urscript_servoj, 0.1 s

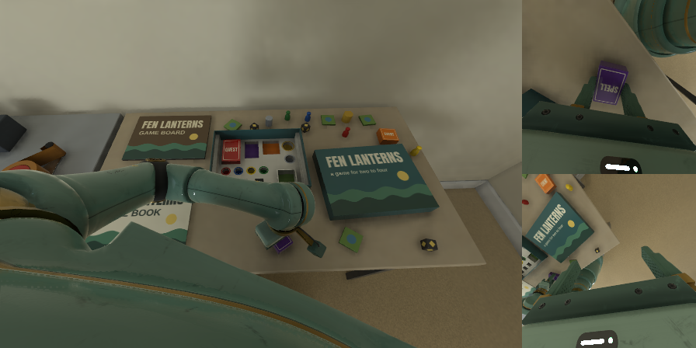R joints 113 -9 81 65 29 136 71, 531 -439 392, 0 0 -100, 0 -100 0, 110. L joints 44 20 -78 120 91 -133 13, 280 37 29, 1 0 -100, -82 57 -1, 44. Torso joints 341. Base. Camera 129 25 563, 49 20 -85, 37 -93 0
servoj([1.9703, -0.1597, 1.4182, 1.1284, 0.5113, 2.3688, 1.2395]) # right
rq_move(0) # right
servoj([0.7727, 0.3406, -1.3681, 2.1010, 1.5822, -2.3253, 0.2263]) # left
rq_move(153) # left
set_torso([0.341])
set_base([0.000, 0.000, 0.0000])

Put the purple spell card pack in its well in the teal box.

servoj([0.8671, 0.3531, -1.3684, 2.1545, 1.7227, -2.3729, 0.3038]) # left
rq_move(176) # left
